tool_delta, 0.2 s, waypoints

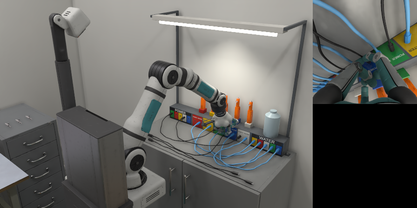R 346 825 1510, 27 92 29, 62 -40 68, 39, tips 0 28 100, 7 -6 144, 16 22 108, -16 22 108, -6 -6 144. Base. Camera 875, -1 39 92, 100 3 0

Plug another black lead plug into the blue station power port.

R499500500499500500500t500500499i488506491m500500501r500500500l512506492 B500500500
